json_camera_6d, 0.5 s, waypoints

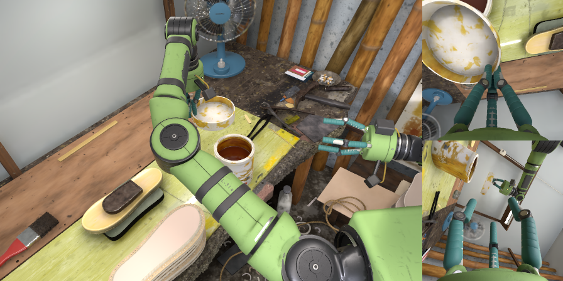R 276 -10 781, -96 -15 22, -25 23 -94, 65. L -55 -78 882, 4 72 70, -43 64 -63, 4. Camera 754, -5 -72 -70
{"right": {"position": [0.276, -0.010, 0.781], "rotation": [-0.092, 0.962, 0.258, -0.246, 0.229, -0.942], "gripper": 0.065}, "left": {"position": [-0.055, -0.078, 0.882], "rotation": [0.900, 0.276, -0.339, -0.435, 0.641, -0.633], "gripper": 0.004}}

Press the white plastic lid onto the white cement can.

{"right": {"position": [0.267, -0.012, 0.783], "rotation": [-0.092, 0.962, 0.259, -0.247, 0.230, -0.941], "gripper": 0.065}, "left": {"position": [0.048, -0.039, 0.826], "rotation": [0.900, 0.271, -0.343, -0.434, 0.639, -0.635], "gripper": 0.000}}
